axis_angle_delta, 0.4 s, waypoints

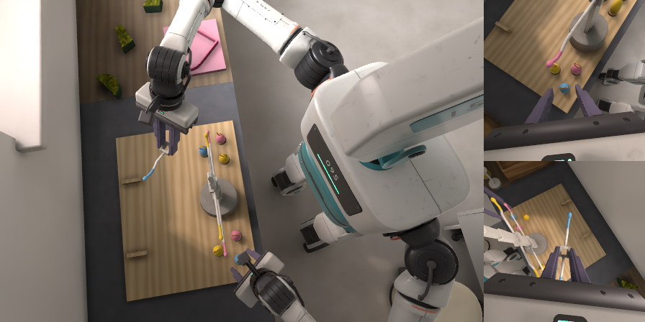R 456 -235 1129, 29 20 -93, 59 -81 1, 24. L 400 101 931, 15 -32 -93, -90 -43 0, 56. Base. Camera 394 74 1915, -11 -24 -96, -91 41 0

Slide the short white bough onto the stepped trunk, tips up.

right position: -4.6 8.8 9.7; rotation: 0.01 0.00 1.00 28.3; gripper: 0.0
left position: 0.0 0.0 0.0
